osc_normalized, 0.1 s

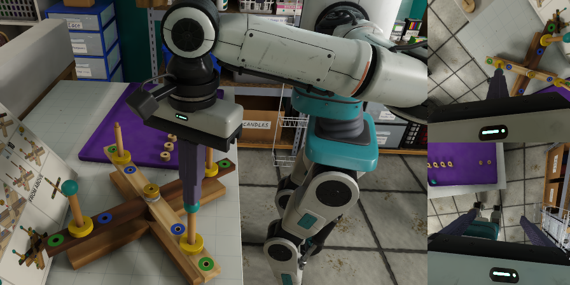R 278 -128 347, 0 0 -100, 0 -100 0, 128. L 238 624 196, 0 0 -100, 98 -19 0, 0. Base. Camera 102 991 568, 22 -79 -57, -95 -29 3

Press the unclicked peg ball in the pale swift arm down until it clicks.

[0.000, 0.000, 0.000, 0.000, 0.000, 0.000, -1.00, -0.012, 0.007, -0.030, 0.000, 0.000, 0.000, 1.00, 0.000, 0.000, 0.000]
